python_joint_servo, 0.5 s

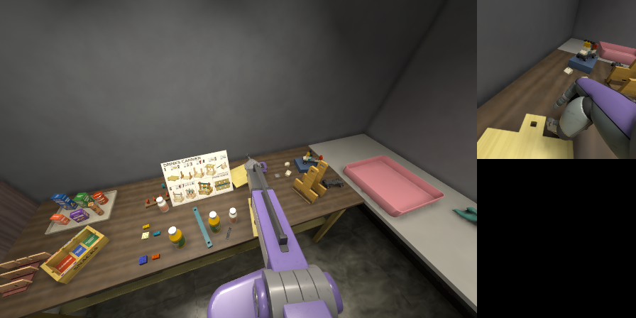R joints 13 74 164 -44 -46 109, 764 -250 60, 48 0 -88, 2 -100 1, 7, tips 15 29 122, 15 66 123, 6 37 87, -9 32 78, -18 32 70. Torso joints 691. Base. Camera 36 144 897, 70 -23 -67, -31 -95 0
arm.servo_j([0.229, 1.284, 0.164, -0.761, -0.802, 1.906])
arm.gripper.move(0.007)
arm.move_thumb(0.015, 0.029, 0.122)
arm.move_index(0.015, 0.066, 0.123)
arm.move_middle(0.006, 0.037, 0.087)
arm.move_ring(-0.009, 0.032, 0.078)
arm.move_little(-0.018, 0.032, 0.070)
torso.move(0.691)
base.move(0.000, 0.000, 0.000)

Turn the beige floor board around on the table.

arm.servo_j([0.306, 1.294, 0.154, -0.472, -0.573, 1.337])
arm.gripper.move(0.038)
arm.move_thumb(0.015, 0.007, 0.122)
arm.move_index(0.015, 0.088, 0.123)
arm.move_ring(-0.009, 0.031, 0.078)
arm.move_little(-0.018, 0.032, 0.071)
